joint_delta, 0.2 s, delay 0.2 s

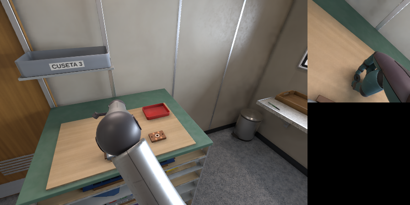R joints -27 45 -29 75 27 28 -8, 715 107 26, 0 0 -100, 100 0 0, 8, tips 15 29 124, 16 60 125, 6 45 63, -10 43 56, -22 42 51. Torso joints 600. Base. Camera 26 124 625, 79 -29 -55, -34 -94 0

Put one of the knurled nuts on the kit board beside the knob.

R500500500500500500500499t500499500i500501500m500500500r500499500l501499501 B500500500
